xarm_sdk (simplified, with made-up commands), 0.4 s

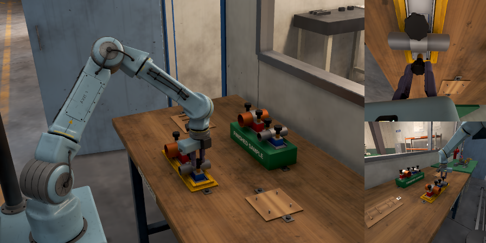R 551 75 87, 0 0 -100, 97 25 0, 24. Base. Camera 99 -1048 774, 30 86 -41, 93 -35 -6
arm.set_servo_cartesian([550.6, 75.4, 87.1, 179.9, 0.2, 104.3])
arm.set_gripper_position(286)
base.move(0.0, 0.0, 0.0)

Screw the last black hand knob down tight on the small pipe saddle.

arm.set_servo_cartesian([548.2, 65.0, 88.9, 179.6, 0.3, 53.9])
arm.set_gripper_position(172)
